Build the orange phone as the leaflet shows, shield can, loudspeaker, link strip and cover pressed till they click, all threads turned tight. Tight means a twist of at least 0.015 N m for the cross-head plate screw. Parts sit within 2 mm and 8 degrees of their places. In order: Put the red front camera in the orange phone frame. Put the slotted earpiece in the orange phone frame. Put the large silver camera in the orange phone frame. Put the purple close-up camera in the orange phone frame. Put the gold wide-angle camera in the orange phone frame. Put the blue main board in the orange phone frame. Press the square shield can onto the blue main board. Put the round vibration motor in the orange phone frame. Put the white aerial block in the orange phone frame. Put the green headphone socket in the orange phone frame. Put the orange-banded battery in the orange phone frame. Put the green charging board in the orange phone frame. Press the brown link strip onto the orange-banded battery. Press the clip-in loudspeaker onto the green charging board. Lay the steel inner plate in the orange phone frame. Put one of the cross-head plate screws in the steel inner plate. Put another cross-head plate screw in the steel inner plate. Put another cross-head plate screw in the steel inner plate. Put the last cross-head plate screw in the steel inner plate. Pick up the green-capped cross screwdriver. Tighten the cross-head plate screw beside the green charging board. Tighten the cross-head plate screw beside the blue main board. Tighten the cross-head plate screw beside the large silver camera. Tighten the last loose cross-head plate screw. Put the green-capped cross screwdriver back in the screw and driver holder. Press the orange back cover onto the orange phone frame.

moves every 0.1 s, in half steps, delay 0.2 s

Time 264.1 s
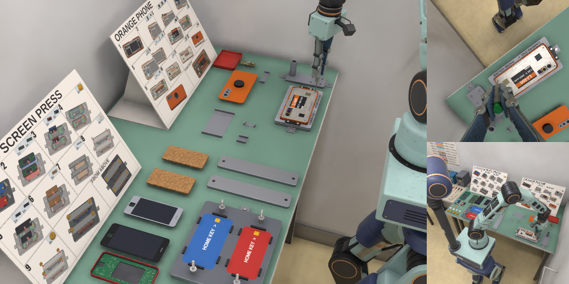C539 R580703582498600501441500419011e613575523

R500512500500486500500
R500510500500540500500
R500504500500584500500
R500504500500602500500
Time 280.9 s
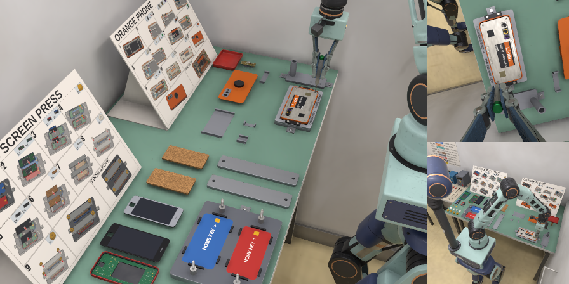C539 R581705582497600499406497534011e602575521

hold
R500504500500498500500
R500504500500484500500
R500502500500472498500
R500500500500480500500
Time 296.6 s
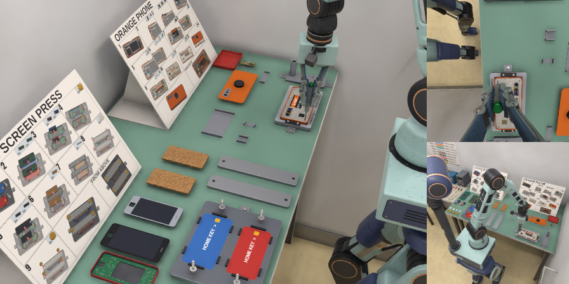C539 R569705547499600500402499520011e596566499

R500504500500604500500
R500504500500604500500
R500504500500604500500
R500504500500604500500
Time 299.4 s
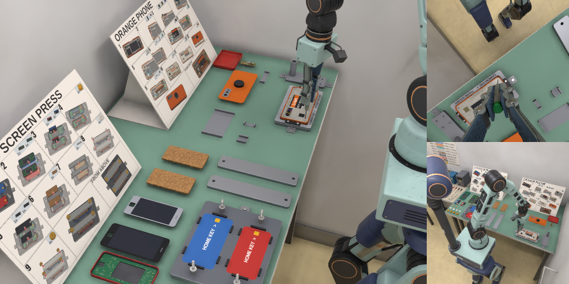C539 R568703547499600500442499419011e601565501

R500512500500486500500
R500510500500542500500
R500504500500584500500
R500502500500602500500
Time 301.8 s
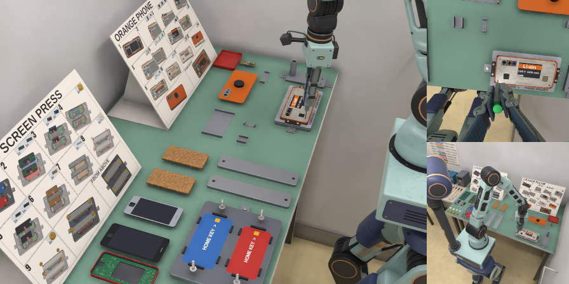C539 R569704547499600500488500599011e589566494

R500500500500398502500
R500500500500398500500
R500500500500396500500
R498500500500396500500
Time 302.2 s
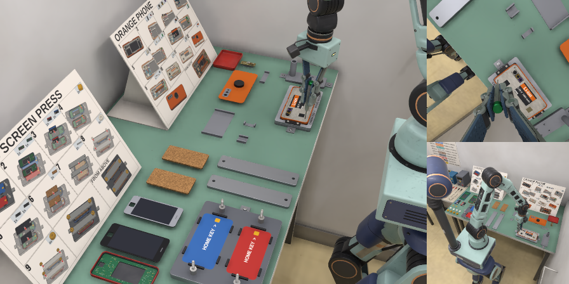C539 R569704547499600500420499560011e594566496

R498498502500394500500
R500498500500394500500
R500500500500396500500
R500500500500396500500
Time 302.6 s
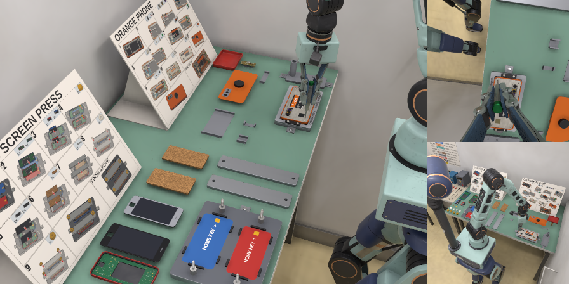C539 R568703547499600500401499485011e597565498

R498500500500396500500e521500514
R498498500500394500500
R500500500500402500500
R500506498500442500500
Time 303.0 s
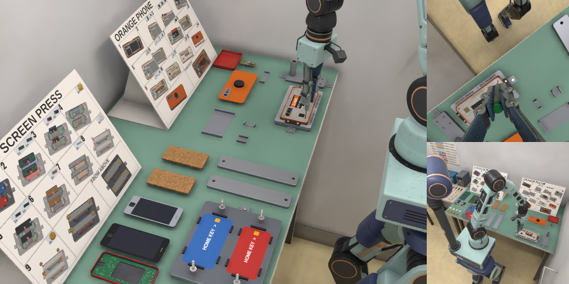C539 R568703547499600500442499418011e601565501

R500512498500488500500
R500510500500540500500
R500504502500584500500
R502502500500602500500
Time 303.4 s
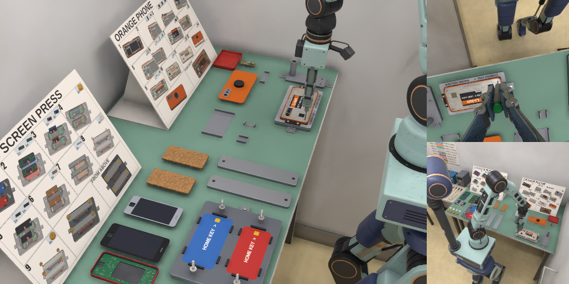C539 R568705547499600500469499405011e602566503

R502502500500604500500
R502502500500606500500
R500502500500604498500
R500502500500602498500
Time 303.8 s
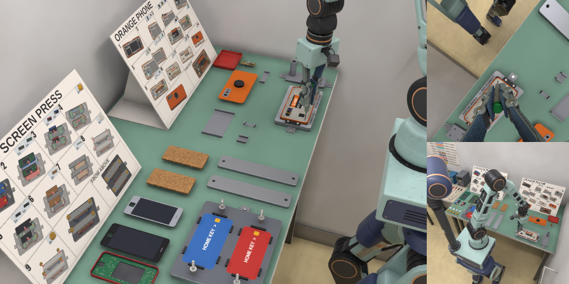C539 R568705547498600500412498453011e599566501

R502502500500604500500
R502502500500608500500
R500502500500606500500
R500504500500602500500
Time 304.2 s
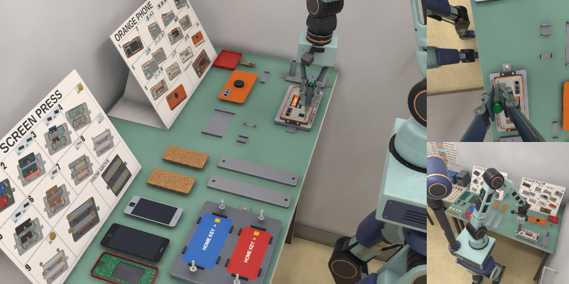C539 R569705547499600500405499531011e595566499

R500504500500604500500
R500504500500606500500
R500504500500604500500
R500504500500606500500
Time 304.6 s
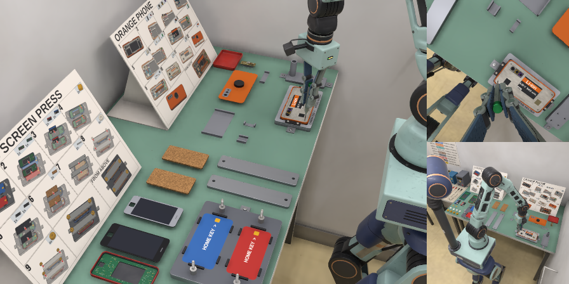C539 R569705547499600500455500589011e591566496

R500504500500598500500
R500504500500560498500
hold
hold
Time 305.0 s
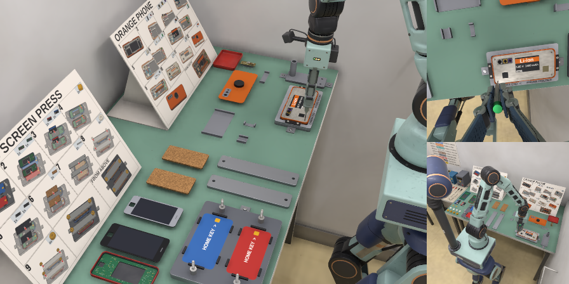C539 R569705547498600500526501597011e586567493

hold
R500498500
R500492500500492500500
R500492500500454500500
R500496502500414500500
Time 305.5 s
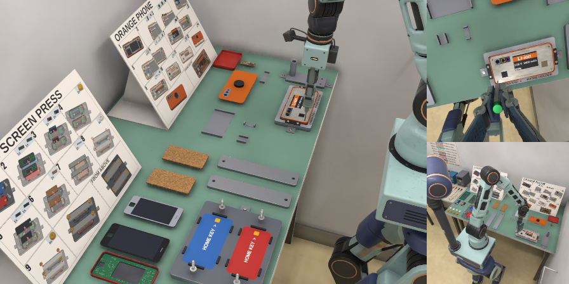C539 R569705547499600500530501595011e585567492

R500498502502398500500
R500498500500396500500
R500500500500394500500e524494518
R498500502500396500500
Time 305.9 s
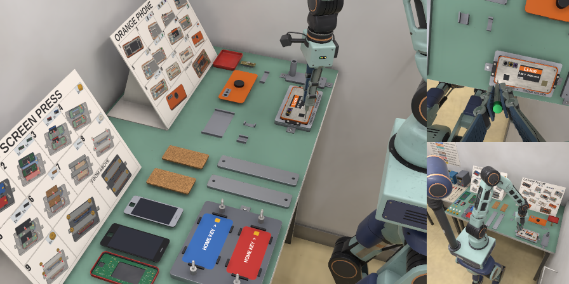C539 R569704547499600500478500598011e589566493

R500498500500398500500
R500498500500396500500
R500500500500396500500
R498500500500396500500
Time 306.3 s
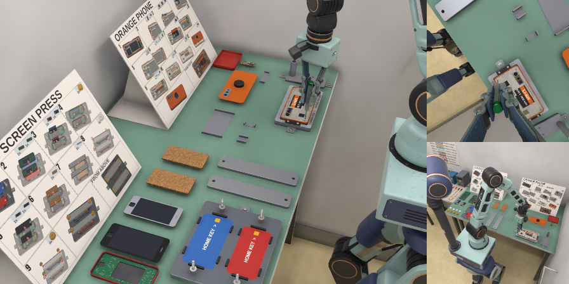C539 R569704547499600500420499560011e594565497

R498500500500394500500
R500498500500394500500
R500498500500398500500
R500500500500396500500
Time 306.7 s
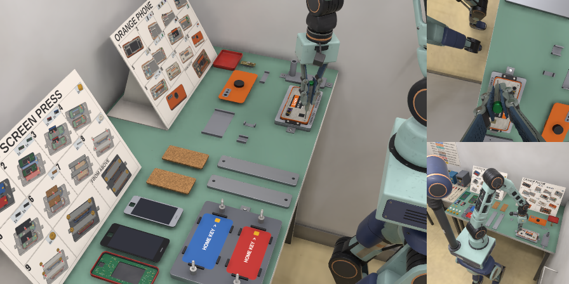C539 R568704547499600500403499474011e597565499

R498500500500396500500
R498500500500402500500
R500506500500438500500
R500512500500486500500
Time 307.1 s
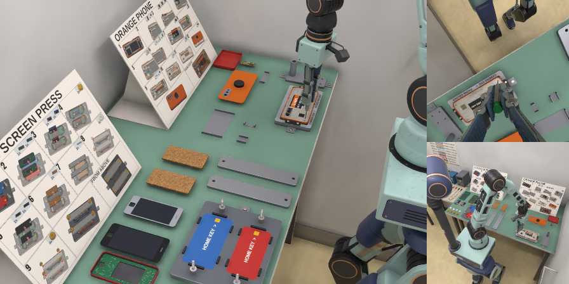C539 R568703547499600500450499413011e601565501

R500510500500542500500
R500504500500584500500
R502502500500600500500
R500502500500606500500
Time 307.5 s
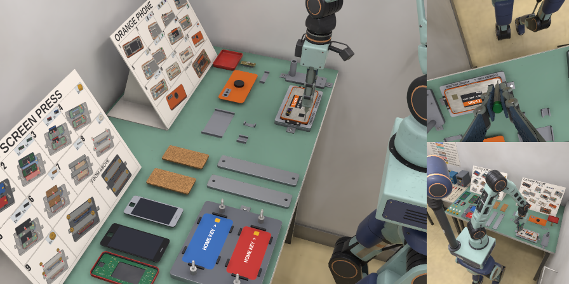C539 R568705547499600500461499408011e601566502

R500502500500608500500
R500502500500606500500
R500504500500606500500
R500504500500604500500
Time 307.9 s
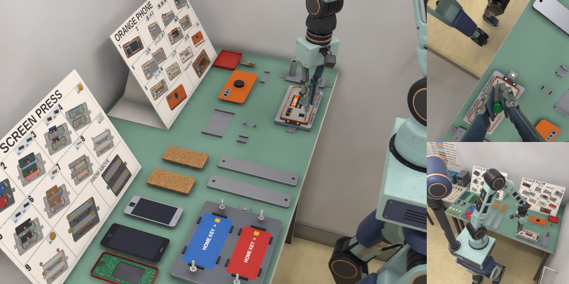C539 R568705547499600500408499462011e597566500

R500504500500606500500
R500504500500604502500
R500504498500606502500e489502493
R500504500500604500500
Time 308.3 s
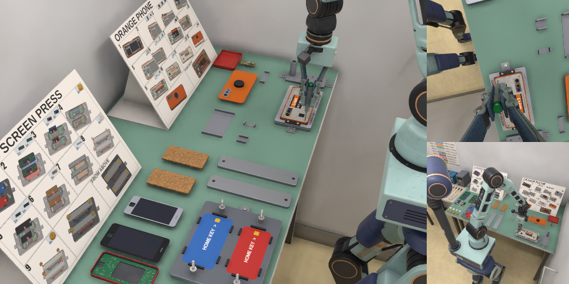C539 R569705547499600500405500530011e592566497

R500504500500604500500
R500504500500604500500
R500504500500606500500
R500502500500598500500
